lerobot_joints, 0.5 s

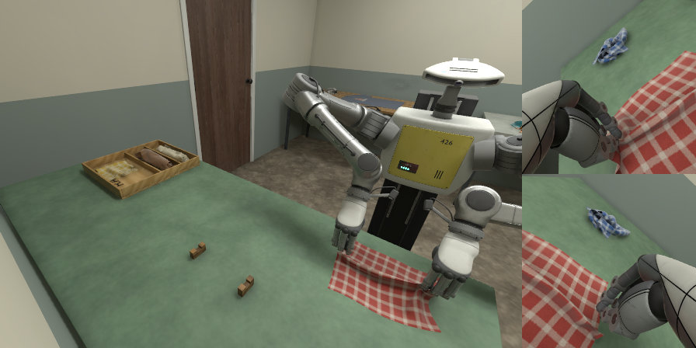R joints 106 57 -105 114 -118 59 -89, 591 -132 883, 3 -1 -100, 100 1 3, 0, tips 19 54 130, 27 61 136, 6 55 133, -11 56 131. L joints 77 52 -79 130 44 -83 94, 595 83 884, 2 0 -100, -100 7 -2, 0, tips 19 -50 131, 27 -60 135, 6 -54 132, -11 -55 131. Torso joints 604. Base. Camera 1156 -73 1410, -73 -48 -50, -56 82 3
{"right_j1.pos": 106.1, "right_j2.pos": 57.0, "right_j3.pos": -104.8, "right_j4.pos": 114.4, "right_j5.pos": -118.5, "right_j6.pos": 58.7, "right_j7.pos": -88.7, "right_grip.pos": 0, "right_thumb_x.pos": 19.4, "right_thumb_y.pos": 53.9, "right_thumb_z.pos": 130.2, "right_index_x.pos": 26.7, "right_index_y.pos": 61.0, "right_index_z.pos": 135.7, "right_middle_x.pos": 5.9, "right_middle_y.pos": 55.4, "right_middle_z.pos": 132.7, "right_ring_x.pos": -11.1, "right_ring_y.pos": 55.8, "right_ring_z.pos": 131.2, "left_j1.pos": 76.6, "left_j2.pos": 52.4, "left_j3.pos": -79.3, "left_j4.pos": 129.6, "left_j5.pos": 43.8, "left_j6.pos": -83.1, "left_j7.pos": 94.1, "left_grip.pos": 0, "left_thumb_x.pos": 18.8, "left_thumb_y.pos": -50.3, "left_thumb_z.pos": 131.3, "left_index_x.pos": 26.6, "left_index_y.pos": -59.8, "left_index_z.pos": 135.0, "left_middle_x.pos": 6.1, "left_middle_y.pos": -54.0, "left_middle_z.pos": 132.1, "left_ring_x.pos": -11.1, "left_ring_y.pos": -55.1, "left_ring_z.pos": 131.4, "t1.pos": 604.2, "forward.pos": 0.0, "left.pos": 0.0, "turn_left.pos": 0.0}

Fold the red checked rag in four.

{"right_j1.pos": 106.1, "right_j2.pos": 56.9, "right_j3.pos": -104.9, "right_j4.pos": 114.3, "right_j5.pos": -118.5, "right_j6.pos": 58.7, "right_j7.pos": -88.7, "right_grip.pos": 0, "right_thumb_x.pos": 21.1, "right_thumb_y.pos": 74.8, "right_thumb_z.pos": 120.8, "right_index_x.pos": 21.3, "right_index_y.pos": 39.1, "right_index_z.pos": 128.4, "right_middle_x.pos": 5.7, "right_middle_y.pos": 47.5, "right_middle_z.pos": 131.2, "right_ring_x.pos": -11.1, "right_ring_y.pos": 55.5, "right_ring_z.pos": 131.2, "left_j1.pos": 76.6, "left_j2.pos": 52.3, "left_j3.pos": -79.4, "left_j4.pos": 129.6, "left_j5.pos": 43.8, "left_j6.pos": -83.1, "left_j7.pos": 94.1, "left_grip.pos": 0, "left_thumb_x.pos": 20.5, "left_thumb_y.pos": -71.1, "left_thumb_z.pos": 120.4, "left_index_x.pos": 22.0, "left_index_y.pos": -42.5, "left_index_z.pos": 127.3, "left_middle_x.pos": 6.1, "left_middle_y.pos": -51.0, "left_middle_z.pos": 131.1, "left_ring_x.pos": -11.1, "left_ring_y.pos": -53.7, "left_ring_z.pos": 131.4, "t1.pos": 604.3, "forward.pos": 0.0, "left.pos": 0.1, "turn_left.pos": 0.0}
